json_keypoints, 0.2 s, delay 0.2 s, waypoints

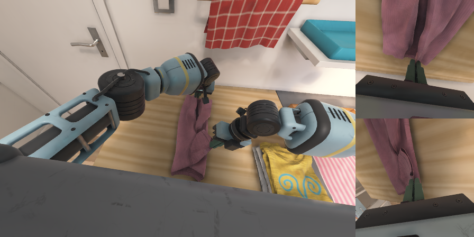R 386 -99 77, 1 37 -93, 0 -93 -37, 2. L 665 -23 56, 35 9 -93, -2 100 8, 3. Base. Head 8 55. Camera 171 10 533, 57 8 -82, 14 -99 0
{"right": {"points": [384.5, -143.3, 188.6, 385.7, -88.7, 81.2, 385.6, -109.4, 73.0]}, "left": {"points": [622.8, -33.6, 167.4, 664.8, -11.9, 56.5, 665.3, -34.6, 54.6]}, "base": [0.0, 0.0, 0.000], "head": [0.139, 0.959]}

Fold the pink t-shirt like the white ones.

{"right": {"points": [379.8, -94.3, 231.9, 380.1, -49.9, 120.0, 380.1, -69.0, 114.2]}, "left": {"points": [633.0, 5.2, 189.4, 670.6, 20.6, 75.8, 670.9, -4.9, 75.4]}, "base": [0.0, -0.2, 0.000], "head": [0.142, 0.947]}
